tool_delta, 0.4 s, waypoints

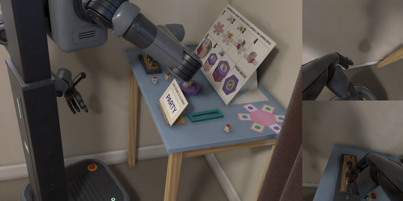R 55 785 1445, -33 94 -4, 9 7 99, 5, tips 16 30 123, 25 59 124, 6 45 63, -14 43 56. L -282 1082 1458, 52 81 -25, 40 -50 -77, 96, tips 17 13 122, 29 -106 123, 6 -107 125, -18 -107 121. Camera 1609, 3 57 82, 100 -5 0

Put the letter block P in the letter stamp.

R500500501500500500501t500499500i500501500m500500500r500500500 L500500500t500500500m500500500
